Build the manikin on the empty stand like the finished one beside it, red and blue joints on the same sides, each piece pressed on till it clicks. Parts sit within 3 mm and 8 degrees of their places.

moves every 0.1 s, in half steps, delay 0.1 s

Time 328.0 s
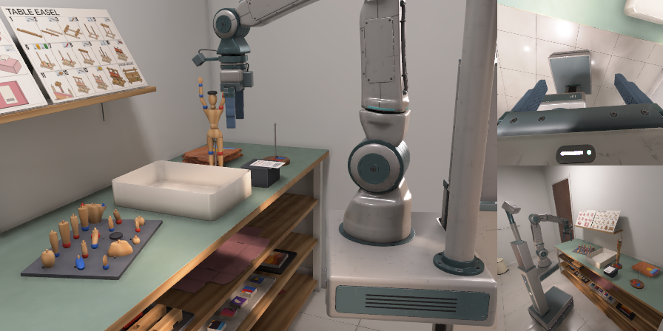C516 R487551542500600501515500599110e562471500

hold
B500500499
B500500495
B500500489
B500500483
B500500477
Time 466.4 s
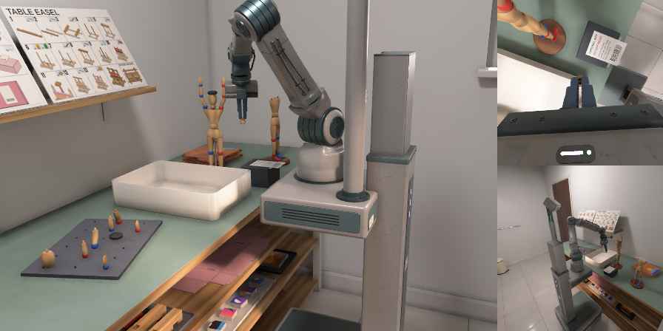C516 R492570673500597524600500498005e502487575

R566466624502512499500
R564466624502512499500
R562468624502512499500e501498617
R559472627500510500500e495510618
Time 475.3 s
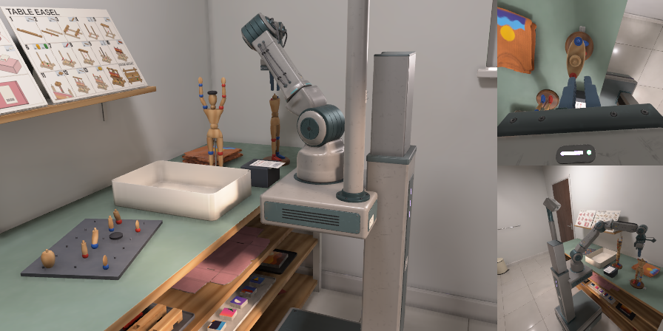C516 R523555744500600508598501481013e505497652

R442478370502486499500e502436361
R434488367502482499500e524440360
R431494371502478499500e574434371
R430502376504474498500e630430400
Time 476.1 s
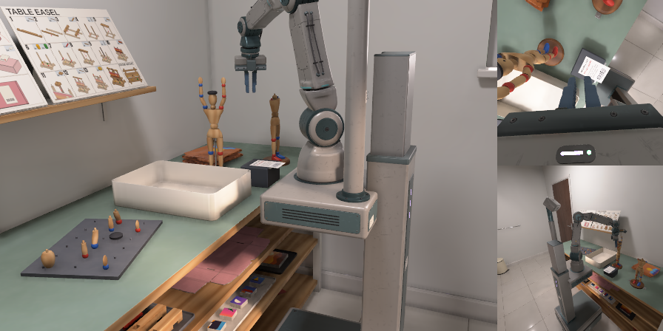C516 R496552692498599513599501512013e538472610

R416516376507458501500
R412518376507456501500
R412520376506456504505
R413522378504456505500
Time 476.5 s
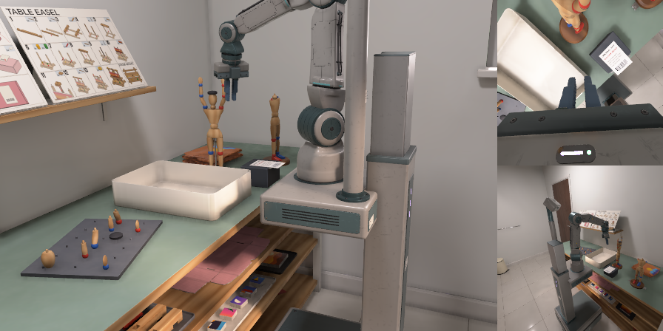C516 R477555666492598517591500542013e554472614

R413524378504456505500
R410526377504456505500
R411528379504456505500
R409530380503456507500
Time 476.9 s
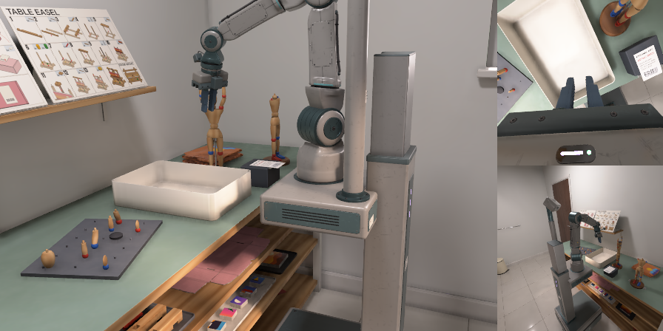C516 R459560640483597517573500568018e548471610

R409532380503456507500
R409532380503456507500
R406534379503456507500e424516434
R407536380502456508500e423522433
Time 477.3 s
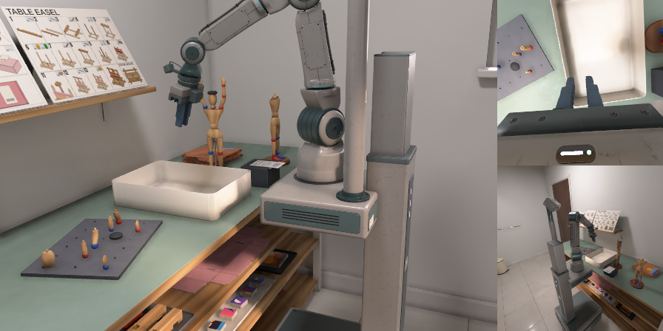C516 R440566615474596514548500588018e534472600

R407538380502456508500
R408540382500456509500
R406542383499456507500
R406544383499458507500
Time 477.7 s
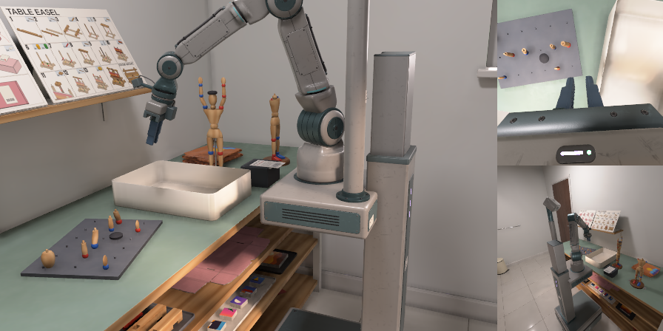C516 R421574589466594506517500598018e518477587

R406546383500458509500
R407548385500458509500
R408550387497462508500
R409556388496468506500
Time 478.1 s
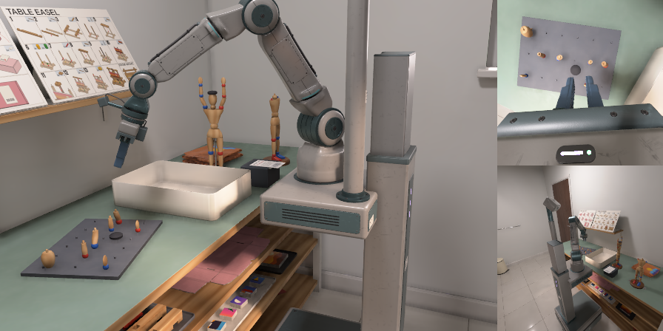C516 R402583564462592495487499599018e501487578

R410560390498472505500
R411566392498476505500e419598452
R412570396498480505500
R422576407497486504500
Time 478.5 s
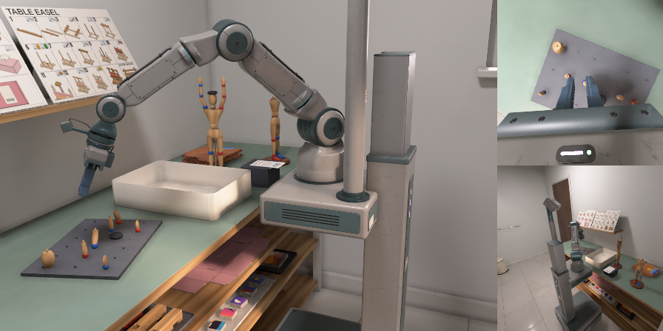C516 R384595540461591486466500594018e483505570

R431578422499490503500
R448574443
R465568464499498503500
R479552484
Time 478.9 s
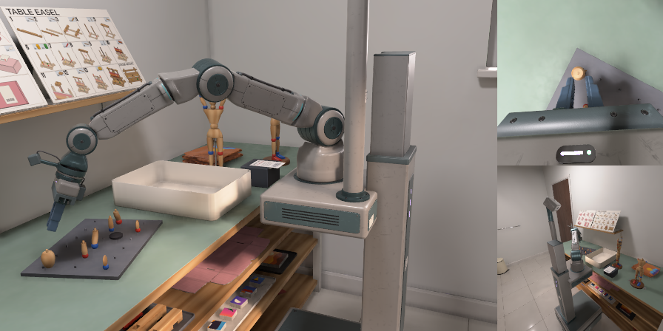C516 R370610522461590482459500591018e471529562

R489534496
R496516500
hold
R499500503
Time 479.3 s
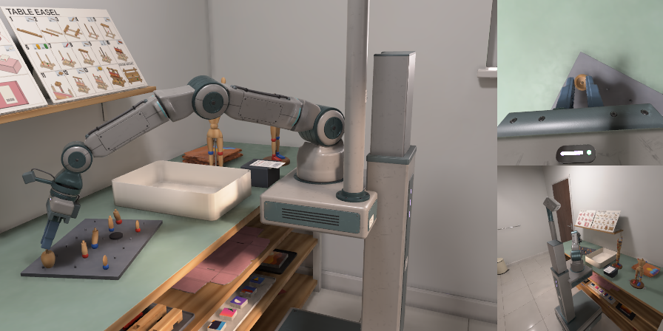C516 R368619520460590482459500591018e468537560

hold
hold
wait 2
R499500503
hold
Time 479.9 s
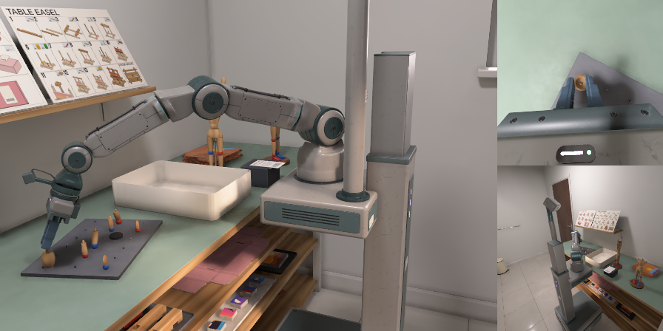C516 R367619520460590482459500591018e468537561

hold
hold
R497504499
R496510500
R496516500
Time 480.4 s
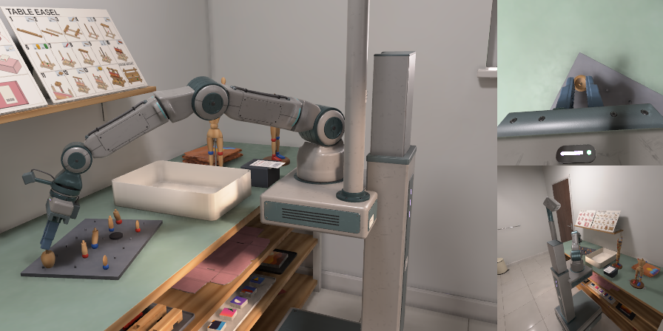C516 R367619520460590482459500591018e468538561

R498516501
R500510500
hold
hold
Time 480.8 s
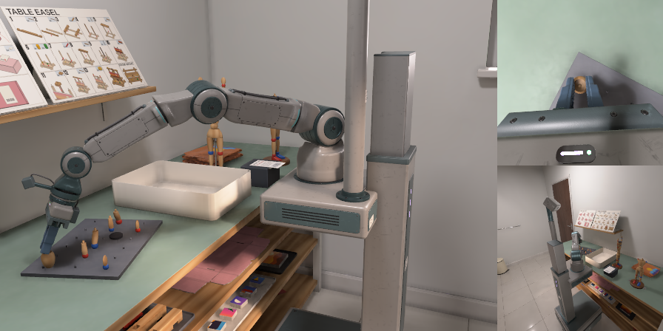C516 R366622520460590482459500591018e467540561

R500500500500500500482
hold
hold
hold
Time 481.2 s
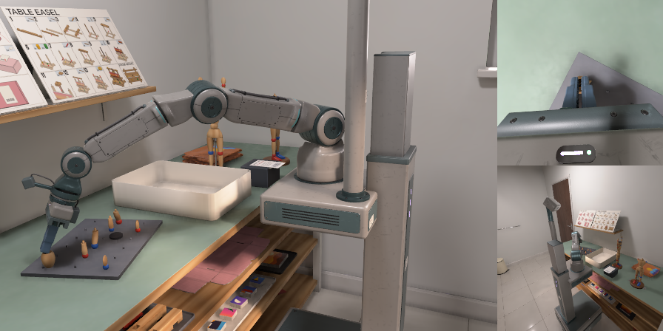C516 R366622520460590482459500591005e467540561

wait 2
R500492500
R501480502
R509462509
R518448520
R535438541500502500500
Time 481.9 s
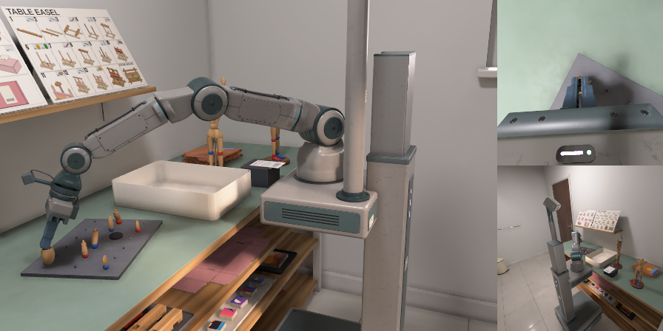C516 R367618521460590482459500591005e468536561

R550434563500506500500
R564432582500510500500
R574432593501514497500
R580438601501520497500
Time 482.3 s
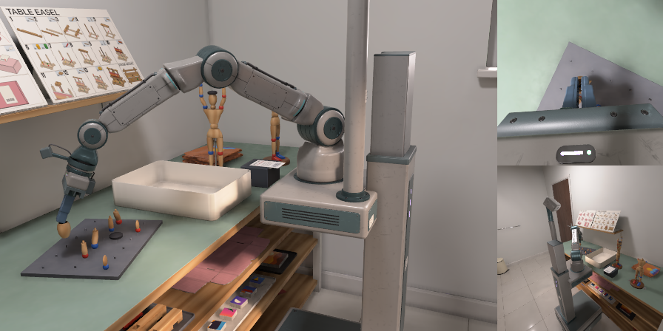C516 R377605533459589483462500593005e477515567

R581442605502526499500
R583446609502530499500
R581446610502536499500
R582450611499542498500e587438511
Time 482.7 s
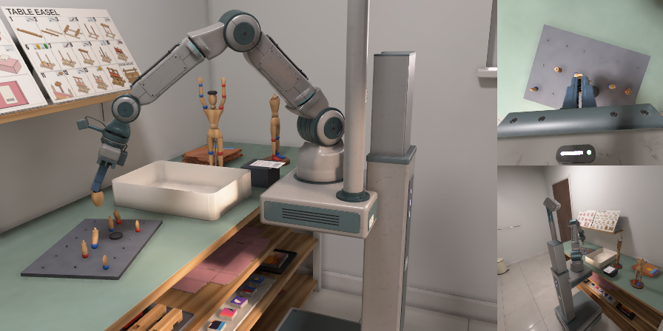C516 R394592554457590491478500598005e493494575

R582452611500548500500e588448507
R583454613502552499500e586454508
R584454615502552499500e581460512
R584454615502552499500
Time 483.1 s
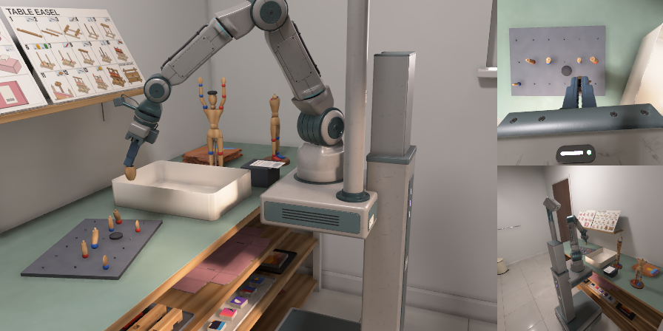C516 R411582577456590504511501599005e511482578

R584456615502554499500
R583458618502554499500
R583458618502554499500
R585456617502554499500
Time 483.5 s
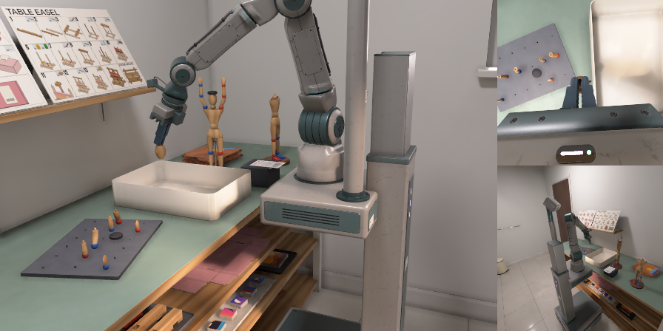C516 R429574601461590520546501589005e527475584

R587458616502554499500
R585464617502552499500
R581466619502552499500
R581462619503554501500
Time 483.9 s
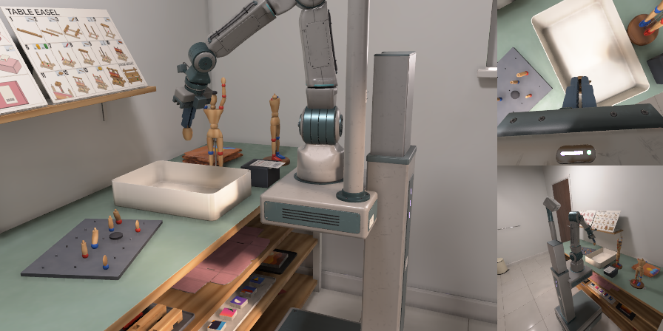C516 R448566624471590532575500566005e541471610

R583460618503554501500
R586462619502554499500e564516549
R585466621502554499500e557514535
R584466619502554499500e549512519
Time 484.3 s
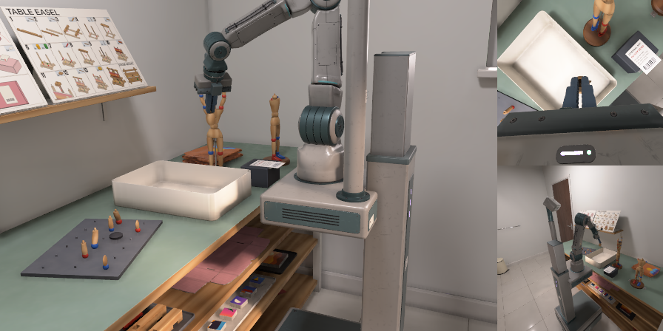C516 R465559649485590540594501534005e556474628

R584466619502554499500e540508505
R582468620502554499500e528504498
R583470622502554499500e514500491
R580472621502554499500e499496489
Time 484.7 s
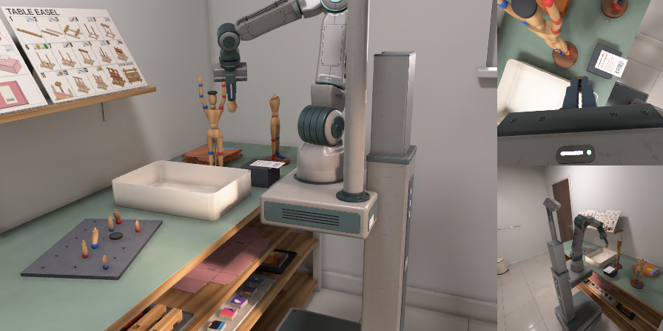C516 R483553673501590543600500497005e565477632

R580472621502552499500e487496491
R579474622504548498500e479498503
R575474624504544498500e483506526
R571476626503538501500e494516552
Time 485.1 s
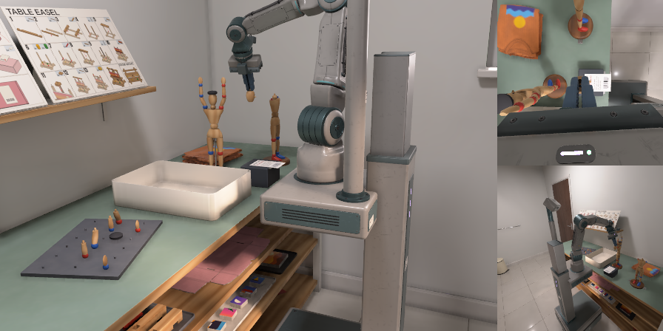C516 R500549698517590539592500461005e564476631

R571480630503532501500e504528569
R567486630502526499500e508538581
R560490629502520499500
R548496623504514498500
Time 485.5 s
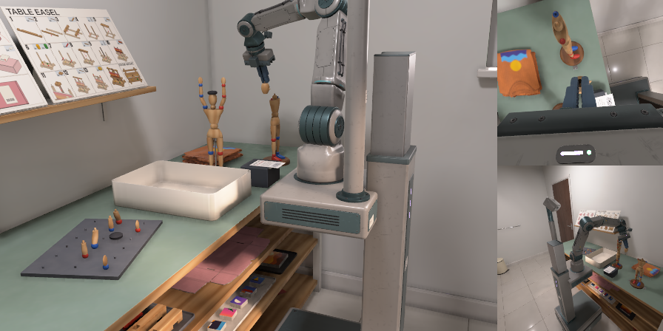C516 R515545724526590534581500441005e564482645

R538500612504510498500
R524504593
R514508575503502501500
R507506552
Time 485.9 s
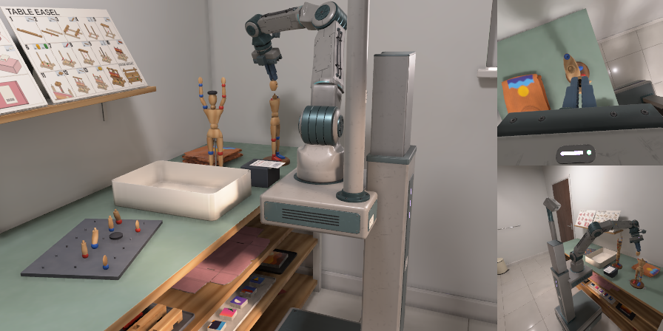C516 R523546747529590532576499435005e564492661

R501504530
R500500513
R500500504
hold
